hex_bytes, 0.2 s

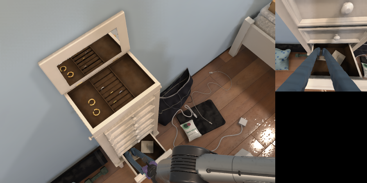R -117 1565 319, -42 79 45, 82 13 55, 12. Camera 1912, -4 90 43, 100 5 0

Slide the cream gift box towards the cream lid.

80681A80A75D7F7784EFC
